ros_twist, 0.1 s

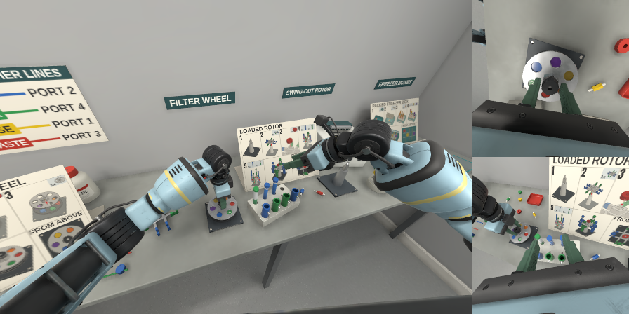R 488 -213 268, 53 48 -70, 67 -74 0, 46. L 487 25 84, 0 -2 -100, 96 27 -1, 37. Base. Camera 102 -6 593, 79 -5 -61, -6 -100 0

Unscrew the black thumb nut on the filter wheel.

right_twist: {linear: {x: 0.000, y: 0.000, z: 0.000}, angular: {x: 0.00, y: 0.00, z: 0.00}}
right_gripper: {position: 0.046}
left_twist: {linear: {x: 0.001, y: -0.004, z: 0.000}, angular: {x: 0.00, y: 0.00, z: -0.08}}
left_gripper: {position: 0.045}
cmd_vel: {linear: {x: 0.000, y: 0.000}, angular: {z: 0.00}}
